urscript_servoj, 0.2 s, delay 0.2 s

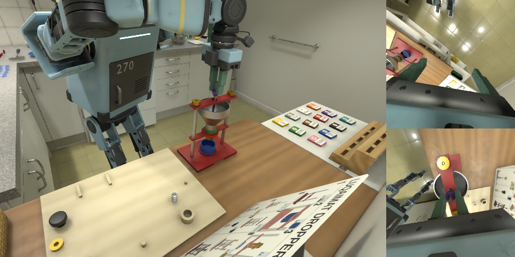R joints 128 19 -105 75 -66 90 -13, 530 -103 261, 0 0 -100, 91 -41 0, 22. L joints 121 40 -71 105 113 -115 73, 389 190 349, 0 0 -100, 0 100 0, 110. Torso joints 493. Base. Camera 730 -638 488, -37 74 -56, 87 49 6
servoj([2.2372, 0.3292, -1.8284, 1.3022, -1.1470, 1.5773, -0.2258]) # right
rq_move(203) # right
servoj([2.1125, 0.6973, -1.2324, 1.8387, 1.9729, -2.0034, 1.2745]) # left
rq_move(0) # left
set_torso([0.493])
set_base([0.000, 0.000, 0.0000])

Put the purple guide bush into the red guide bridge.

servoj([2.2232, 0.3357, -1.8335, 1.3206, -1.1586, 1.5589, -0.2166]) # right
rq_move(217) # right
set_base([0.000, 0.000, -0.0001])
